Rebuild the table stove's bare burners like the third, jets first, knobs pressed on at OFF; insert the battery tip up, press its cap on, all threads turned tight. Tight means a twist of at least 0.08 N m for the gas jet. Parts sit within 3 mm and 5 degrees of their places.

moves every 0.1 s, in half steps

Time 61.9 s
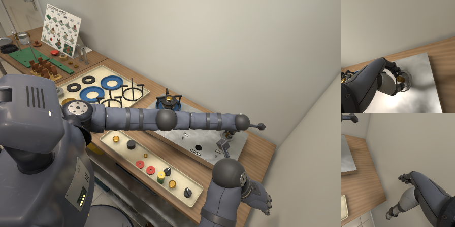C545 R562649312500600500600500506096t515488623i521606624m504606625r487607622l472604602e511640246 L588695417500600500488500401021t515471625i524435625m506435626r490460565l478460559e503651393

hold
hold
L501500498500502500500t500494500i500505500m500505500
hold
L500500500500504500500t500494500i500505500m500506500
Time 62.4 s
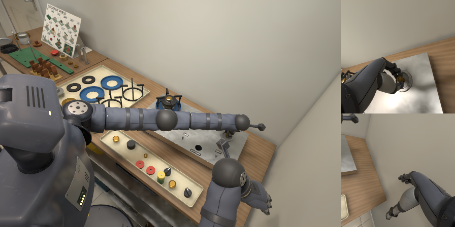C545 R562649312500600500600500506096t515488623i521606624m504606625r487607622l472604602e511640246 L588695417500600500487500401013t515467625i524439625m506439626r490460566l479461560e504651393

L499500502500508500500t500499500i500505500m500506500
L499500502500528500500t500495498i500502499m500502498
L498502499500552500500t501489496i499504498m500503497r500500498l500500498
L497502500498574499500t501483494i498506497m500505496r500500497
L499500502497592500500t501484495i498507498m500506498r500500497l501500497
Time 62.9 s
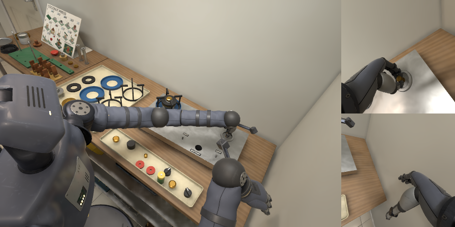C545 R562649313500600500600500506096t515488623i521606624m504606625r487607622l472604602e511640246 L588696417500600500444500417009t516465624i524440625m506441624r490460564l479461558e496662407

L499498502500602500500m500506498r500500497e448526581
L499498502500606500500r500500497l501499497
L499500502498604499500t499486495i499508497r500500497
L502500501498602499500r500500497l500500498
L502498501498598499500r500500497l500500498e499476517
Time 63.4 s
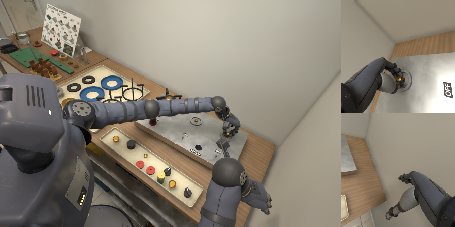C545 R562649313500600500600500506096t515488623i521606624m504606625r487607622l472604602e511640246 L588696418500600501400500500009t516464624i524441625m506441625r491460559l479460554e486665422

L502498501498592499500
L502498501498584499500
L502498501500570500500r499499498l500499499
L501498498500554500500
L501498498500530500500
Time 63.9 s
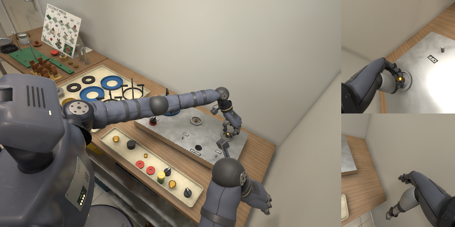C545 R562649313500600500600500506096t515488623i521606624m504606625r487607622l472604602e511640246 L588696418500600500420500560009t516465624i524441625m506441625r490459557l479459552e494653416

L500498497500510500500t498486495r500498499l500499499
hold
hold
Lt499490497i499505499m500504498
L500498500500494500500t500497499i500501499m500501499
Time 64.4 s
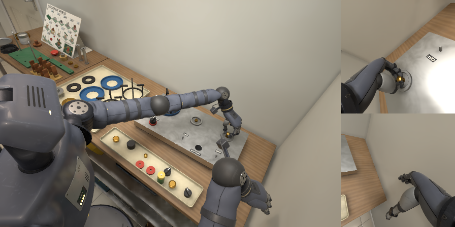C545 R562649313500600500600500506096t515488623i521606624m504606625r487607622l472604602e511640246 L588696418500600500421500561009t515465624i524441625m506441625r490458556l478458551e495652415

L500498500500474500500t500501500i500499500m500499500r500501500
L500498500500452500500t500502500i500498500m500498500
L498498499500436500500t500502500i500496500m500496500
L498500499500424500500t500502500
L500500497500414500500
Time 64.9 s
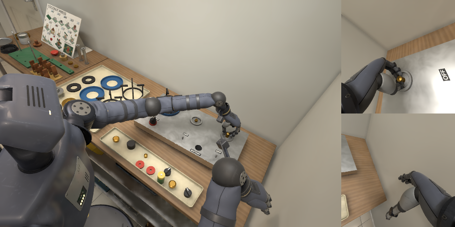C545 R562649313500600500600500506096t515488623i521606624m504606625r487607622l472604602e511640246 L588695418500600500401500511017t515469624i524437625m506437625r490458556l478458551e487662423

L500500497500406500500t500502500m500499500r500501502l500500503
L500500497500402500500t500502500r500501506l500501504
L501500498500398500500i499499501m500499501r500501505l501502506
L501500498500394500500
L501500498500394500500m500499500r500499504l500500502
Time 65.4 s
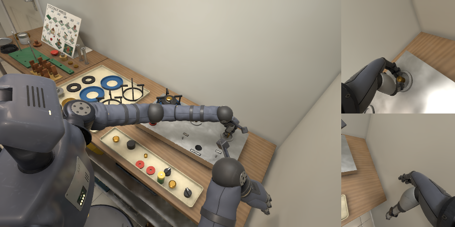C545 R562649313500600500600500506096t515488623i521606624m504606625r487607622l472604602e511640246 L588695418501600499434500425021t515471624i523435626m506435626r490460562l479460557e491664416

L501500498502398501500l500500502
L501498498500414503500r500500502
L500498497499436502500r500500502
L497500498500464500500r500501501l500501501
L496500499502488501500
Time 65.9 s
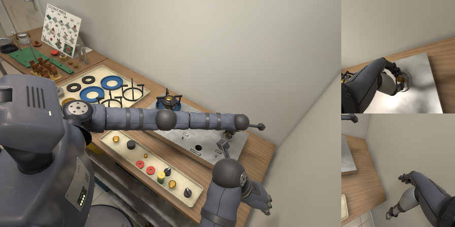C545 R562649312500600500600500506096t515488623i521606624m504606625r487607622l472604602e511640246 L588695417501600500487500401021t515471624i523435626m506435625r490460566l478461559e503652395

hold
hold
Lt500496500i500506500m500504500
L500500500500502500500t500495500m500505500
L500500500500504500500t500495500i500507499m500505500
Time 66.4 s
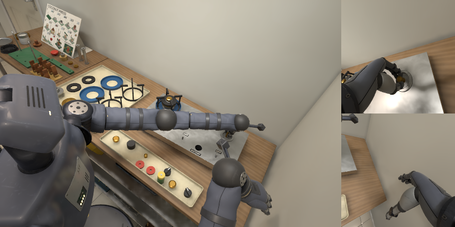C545 R562649312500600500600500506096t515488623i521606624m504606625r487607622l472604602e511640246 L588695418500600500486500401013t515468625i524440626m506439625r490460566l478461560e503652394

L500500500500508500500t500495500i500502499m500505500
L500500500500530500500t500501500m500505500
L500500500500556500500t500495498i500504499m500501499
L497502500497578500500t501490497i499507499m500503498r500499498l501499498
L498502499497594500500t500487496i499507498m500504497r500500497e446540587
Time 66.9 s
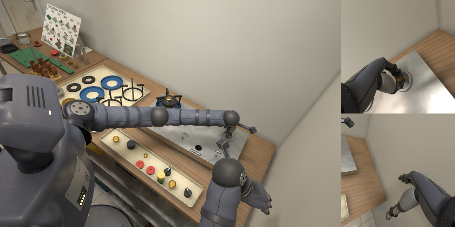C545 R562649313500600500600500506096t515488623i521606624m504606625r487607622l472604602e511640246 L588695418500600500442500419010t516466624i524441626m506441625r490460565l479461559e496662408

L498500499500602500500t500487496i498507498m500505498r500500497l501499497
L498500499500604500500t501486495i498508497m500506497r500500497
L499500502498604499500t501485495i498509497r500500497l500500498
L500500500498602499500m500507497r500500497l500500498e483488532
L500500500498596499500r500500497l500500498
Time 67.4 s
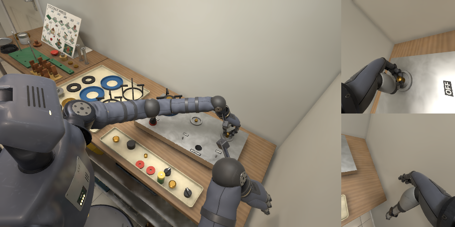C545 R562649313500600500600500506096t515488623i521606624m504606625r487607622l472604602e511640246 L588696418500600501400500503009t515465624i524441626m506441625r491460560l479460555e486664423

L500500500497590500500l500499498
L500500500499582502500r500499497l500499498
L500500500500568500500
L500498500500552500500r499499498l500499498
L500498500500528500500
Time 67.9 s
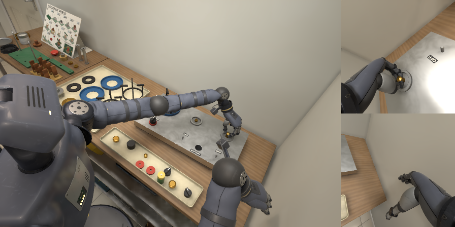C545 R562649313500600500600500506096t515488623i521606624m504606625r487607622l472604602e511640246 L588696418500600500421500561009t515465624i524442626m506441625r490459557l478458552e494653416

hold
L498498499500502500500t502485495r500498499
hold
hold
L498500499500498500500t501490497i499506498m500505498
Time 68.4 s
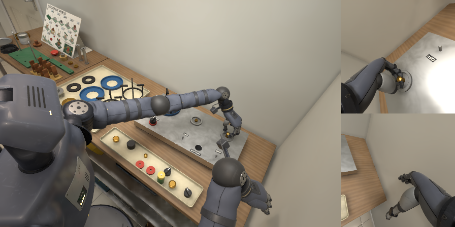C545 R562649313500600500600500506096t515488623i521606624m504606625r487607622l472604602e511640246 L588696418500600500422500562009t515465624i524442626m506441625r490457556l478458551e496651415

L500500500500492500500t500498500i500501500m500501500r500501500
L500500500502474501500t500501500i500499500m500499500
L500500500502452501500t500502500i500497500m500497500
L498500499500436500500t501503500i500496500m500496500
L498500499498424499500t501503500i500496500m500496500
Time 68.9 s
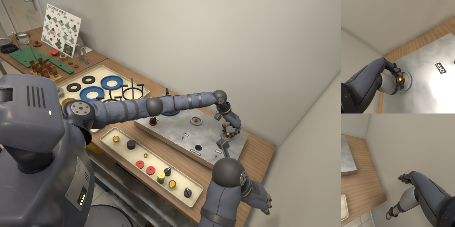C545 R562649313500600500600500506096t515488623i521606624m504606625r487607622l472604602e511640246 L588696418499600500404499527017t515469625i524438626m506437625r490458556l478458551e489660421

L498500499500414500500m500498500
L500500497500408500500i500497500m500499500r500501502l500501501
L501498496500406500500r500501503l500500503
L502500497500402500500r500501507l501502505
L501500498500396500500t500501500i499500500l500501503
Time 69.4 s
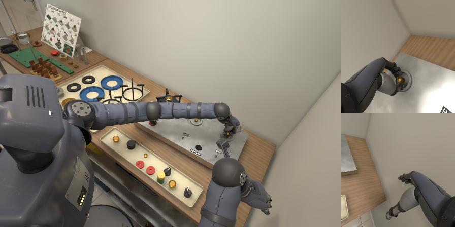C545 R562649313500600500600500506096t515488623i521606624m504606625r487607622l472604602e511640246 L588696418500600500419500442021t515470624i524435626m506436625r490459561l478460555e489665419

L501500498500394500500r500501504l501502503
L501498498500396500500r500500502l501501503
L500498497502412501500r500500502
L500498497500434503500r500500502l500500502
L498498499500462503500r500500502
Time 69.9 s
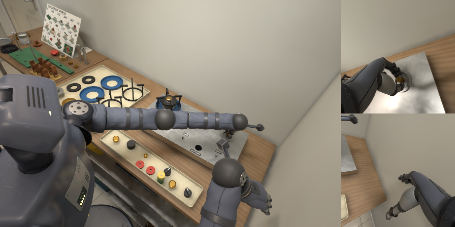C545 R562649312500600500600500506096t515488623i521606624m504606625r487607622l472604602e511640246 L588696417500600500484500401021t515471624i523435626m506436625r490460565l479461559e502654397

L498500499502486501500l500500501
L497502500
hold
hold
Lt500497500i500504500m500502500
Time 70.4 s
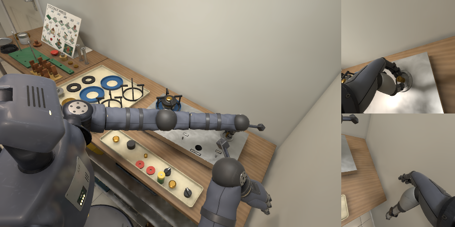C545 R562649313500600500600500506096t515488623i521606624m504606625r487607622l472604602e511640246 L588696418500600500487500401021t515471624i523435626m506436625r490460566l479461560e503652394

L500498500500502500500t500495500i500507500m500505500
L500498500500504500500t500495500i500507499m500505500
L500500500500508500500t500495500i500507499m500505500
L500502500498530499500t500499500i500502500m500501500
L498502499498554499500t500493498i499504499m500502499r500500499l500500499e465550574
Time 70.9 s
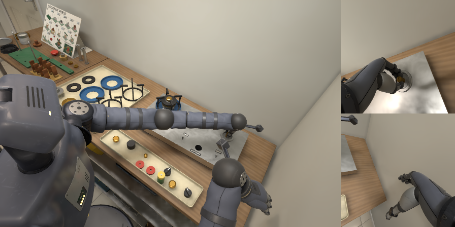C545 R562649312500600500600500506096t515488623i521606624m504606625r487607622l472604602e511640246 L588696418501600500471500404012t515467625i524441626m507440626r490460566l479461559e501656399

L497502500499576502500t501487496i499507497m499505497r500500497l500500497
L498500499499594502500t501484494i498510496m499507496l501500497
L498500499500602500500m500506497r500500497
L499500502498602499500i498510497m500507498r500500497l501499497e453512567
L499498502498600499500
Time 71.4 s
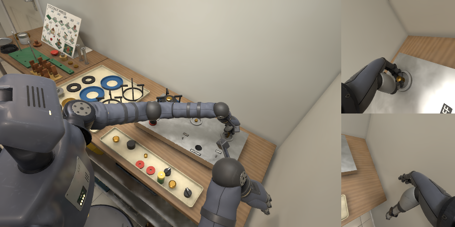C545 R562649313500600500600500506096t515488623i521606624m504606625r487607622l472604602e511640246 L588696418499600500407500463009t516465624i524441626m506441625r490460561l479460555e488665420

L500498500498600499500r500500497l500500498
L500500500498594499500m500507497r500500497l500500498e498480516
L500498500498588499500
L500498500498582499500r499499498l500499498
L502498501499570502500
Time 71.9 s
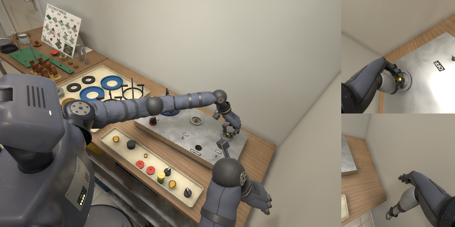C545 R562649313500600500600500506096t515488623i521606624m504606625r487607622l472604602e511640246 L588696418500600500411500545008t516465624i524442626m506442625r490459558l479460552e489659422

L500498500500552500500
L498498499500526500500t499485495r500499499l500499499
L498498499500508500500
hold
Lr500499499
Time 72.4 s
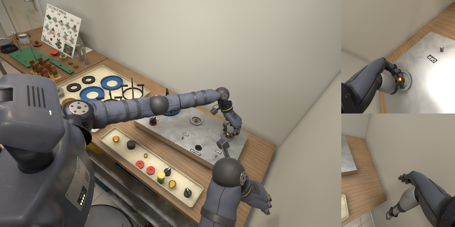C545 R562649313500600500600500506096t515488623i521606624m504606625r487607622l472604602e511640246 L588696418500600500420500560009t515466624i524443626m506442625r490458556l478459551e494653416

Lt500489497i499506498m500504498
Lr500499499
hold
L497496500
hold
Lm500505498
Li498507498
Lt500491497i498506498
L498498499500498500500t500496499i499503499m500502499
L500498500500496500500t500501500i501500500m500499500
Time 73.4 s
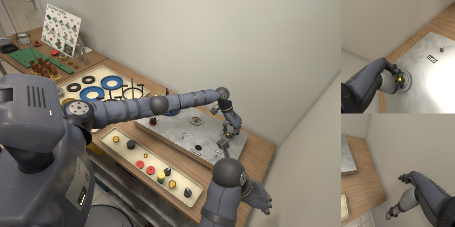C545 R563649313500600500600500506096t515488623i521606624m504606625r487607622l472604602e511640246 L588696418500600500419500559010t515466624i524442626m506441625r490457556l478459551e494653417

L500498500500474500500t500502500i500498500m500498500
L498498499500448500500t500503500i500497500m500497500
L497500498500428500500t500503500i500496500m500496500e460554532
L498500499500414500500t500504500i500494499m500496500r500500503l500500502e473550512
L501498498500406500500t500502500m500497500r500501504l500501503
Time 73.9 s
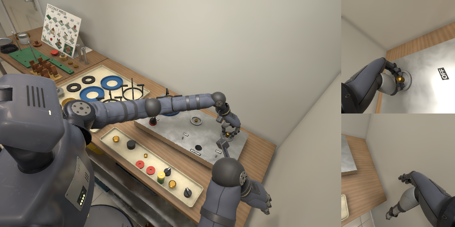C545 R562649313500600500600500506096t515488623i521606624m504606625r487607622l472604602e511640246 L587696418500600500401500511019t515471624i524437626m506436625r490457557l478459551e486664423

L501498498500400500500i499498500m500499500r500502507l501502506
L500500497500398500500
L501500498500398500500r500500503l500500503
L501498498500396500500r500500502l500500502
L502500497502396501500r500500502l500500502
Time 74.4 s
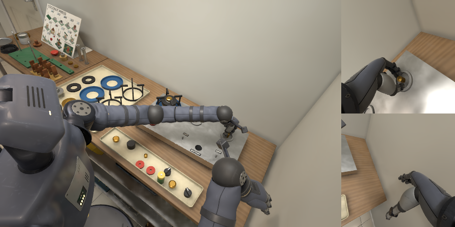C545 R562649313500600500600500506096t515488623i521606624m504606625r487607622l472604602e511640246 L588696418501600499434500425022t515471624i523435626m506435625r490459564l478460558e493665412

L502500497502408501500
L500498497500426503500r500500501
L498498499500452503500
L498498499502478501500
L497500500
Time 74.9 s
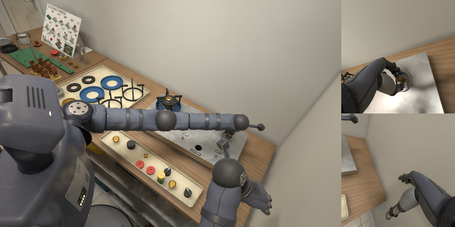C545 R562649312500600500600500506096t515488623i521606624m504606625r487607622l472604602e511640246 L588695417500600500486500401022t515471624i523435626m506435625r490459565l478460559e503653394

hold
hold
L500500500500502500500t500495500i500506500m500505500
L500500500500504500500
L500500500500504500500t500495500i500507500m500505500
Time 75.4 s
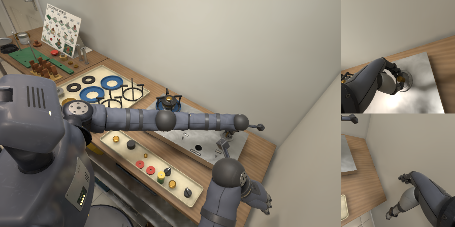C545 R562649312500600500600500506096t515488623i521606624m504606625r487607622l472604602e511640246 L588695418500600500485500401015t515468625i524439626m506439625r490459565l478460559e503654395

L500500500500508500500t500495500i500503500m500505500
L500500500500532500500t500500499i500501499m500505500
L498500499500558500500t501495498i499505498m500502498
L498500499498580499500t501489496i499508497m500504497r500500498l501500498e450550585
L500500500497594500500t500488497r500500497
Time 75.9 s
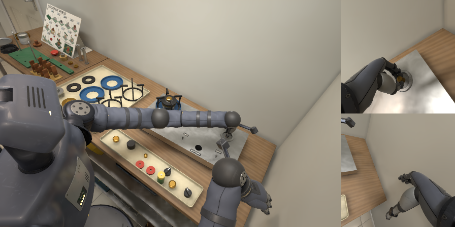C545 R562649313500600500600500506096t515488623i521606624m504606625r487607622l472604602e511640246 L588696418500600500447500415011t516467624i524441626m506441625r490459565l479460559e495663408

L498500499499600502500t500488497i499508498m500505498l501500497
L498500499500600500500t500487496i498509498r500500497
L498500499498600499500t501486495i498510497m500507497r500500497l500500498
L500500500498598499500t502486495r500500497l500500498
L500500500498594499500r500500497l500500498e501474516
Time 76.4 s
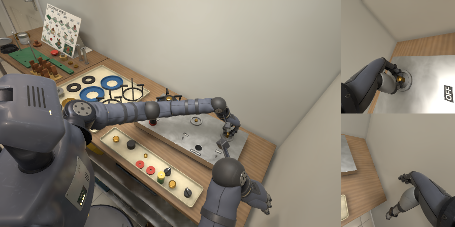C545 R562649313500600500600500506096t515488623i521606624m504606625r487607622l472604602e511640246 L588696418500600500400500494009t514465624i525442626m507441625r490459560l479460555e486666422

L500500500498590499500l500499498
L500498500499578502500r500499497l500499498
L500498500499562502500
L498498499500540500500
Lr499499499l500499499
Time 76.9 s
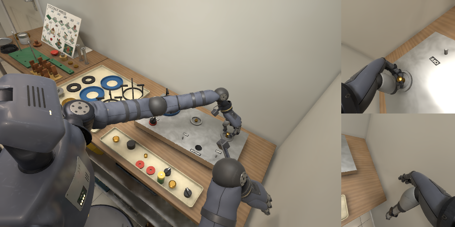C545 R563649312500600500600500506096t515488623i521606624m504606625r487607622l472604602e511640246 L588696418500600500416500555009t514465624i525442626m507441625r491459557l479459552e493655417

L498498499500504500500
hold
hold
L498500499500498500500t503487496i498508497m499507497r500499499
L498500499500492500500t501494499i499504499m500503499
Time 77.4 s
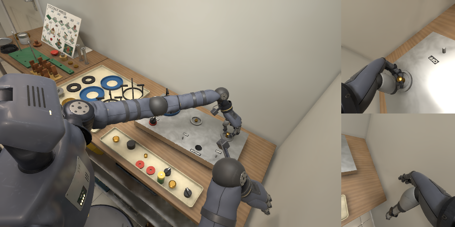C545 R562649313500600500600500506096t515488623i521606624m504606625r487607622l472604602e511640246 L588696418500600500417500556009t514466624i525442626m507441625r490458556l478458551e493655417

L498500499500468500500t500501500i500499500m500499500r500501500
L498500499502442501500t500502500i500498500m500498500r500501500
L498500499502424501500t501502500i500496500m500497500
L498500499500414500500t501503500i500496500m500497500
L498500499498406499500i500496500m500497500
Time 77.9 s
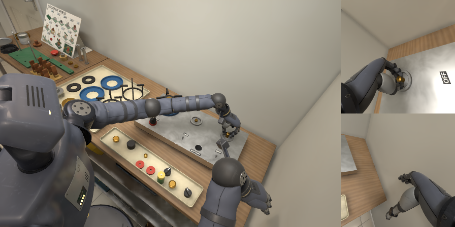C545 R562649313500600500600500506096t515488623i521606624m504606625r487607622l472604602e511640246 L588696418499600500400499504016t514469624i525438626m507437625r490458556l478458551e486664423

L501500498498400499500i500498500
L502500497500400500500i500497500r500501502l500501501
L502498497502400501500i499498500r500501504l501503503
L501498498502398501500r500501507l501502505
L501498498500400500500t501501500i499500500l500501503
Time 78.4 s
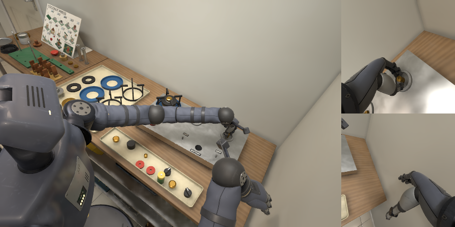C545 R562649313500600500600500506096t515488623i521606624m504606625r487607622l472604602e511640246 L588696418500600500438500421021t514470624i524435626m507435625r490460560l479461554e494664411

L501500498500416500500r500500504l500500502
L500500497500434503500l500500502
L498498499500460503500r500500502
Lr500500502l501500502
hold
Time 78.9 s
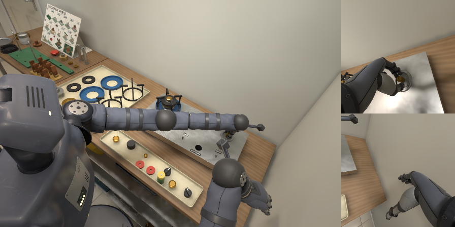C545 R562649312500600500600500506096t515488623i521606624m504606625r487607622l472604602e511640246 L588696417500600500484500401021t515471624i523435626m507435625r490460565l478461558e503653395

Ll500500502
L500500500500500500500l500500501
hold
Lt500496500i500506500m500505500
L498500499500502500500
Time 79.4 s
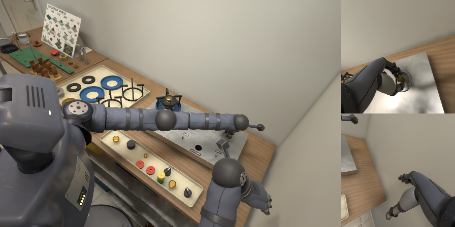C545 R562649312500600500600500506096t515488623i521606624m504606625r487607622l472604602e511640246 L588696417500600500484500401021t515471624i523435626m507435625r490460566l479461559e503653395

L498500499500504500500t500496500i500507499m500505500
Lt500496500i500502499m500506500
L500500500500514500500t500498500m500501499
L500500500500540500500t500495499i499505499m500502499
L500502500500564500500t501491497i499508498m499505497r500500497l500500498
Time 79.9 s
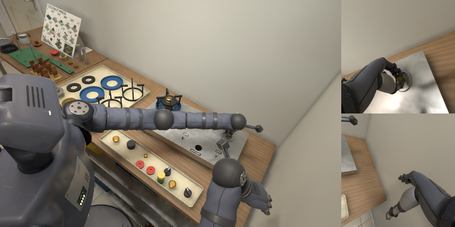C545 R562649312500600500600500506096t515488623i521606624m504606625r487607622l472604602e511640246 L588696417500600500469500405012t515467625i524440626m507440626r490460566l479461559e500658401

L499500502498584499500t501490497l501500497e450546585
L497500500498596499500r500500497
L498500499500598500500t500489496m500505498r500500497l501499497
L498500499500598500500t500488496i498507498r500500497
L500500500498600499500t500487495i498508497m500506497r500500497l500500498
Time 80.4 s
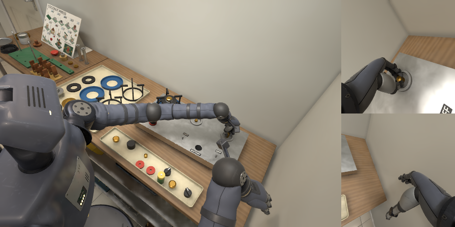C545 R562649313500600500600500506096t515488623i521606624m504606625r487607622l472604602e511640246 L588696418500600501407500463009t516465624i524441626m506441625r490460561l479460555e487666420

L500498500497598500500r500500497l500500498
L500500500497592500500l500499498e505470509
L500498500498584499500t499488496r500499498l500499498
L500498500500572500500
L500498500500558500500
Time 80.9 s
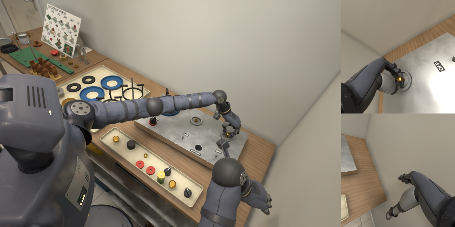C545 R562649313500600500600500506096t515488623i521606624m504606625r487607622l472604602e511640246 L588696418500600500410500543009t516465624i524442625m506442624r490459558l479459552e490659420

L498498499500532500500m500506498r499499499l500499499
L498498499501510498500t500489496i499506498m500505498
Lt500491497m500504498r500499499
L498498499500500500500t500492498i499505499m500504499r500499499
hold
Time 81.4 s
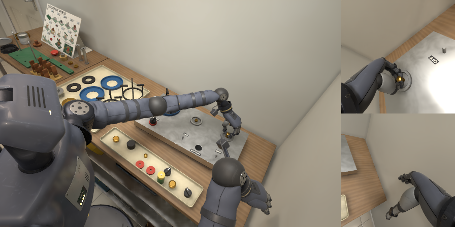C545 R562649313500600500600500506096t515488623i521606624m504606625r487607622l472604602e511640246 L588696418500600500417500556009t515465624i524442625m506441625r490458556l478458551e493655418

Lr500499499
Lt500493498i499504499m500503499
Lt500498499i500501499m500501499
L500498500500494500500t500501500i500499500m500499500r500501500
L500498500500470500500t500502500i500498500m500498500
L498500499500444500500t500503500i500497500m500496500
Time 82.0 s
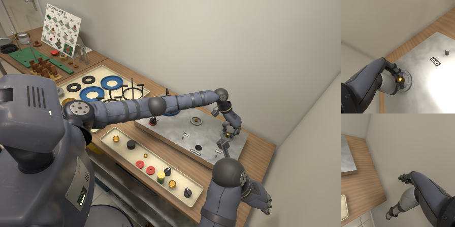C545 R562649312500600500600500506096t515488623i521606624m504606625r487607622l472604602e511640246 L588696418500600500412500547013t515468624i524440626m506440625r490458556l478458551e491658419

L498500499500426500500t500503500i500496500m500496500e469546521
L498500499500416500500
L501500498500408500500t500501500i500497500m500498500r500500502l500501501
L501500498500406500500r500501504
L501498498500406500500r499499505l501502505
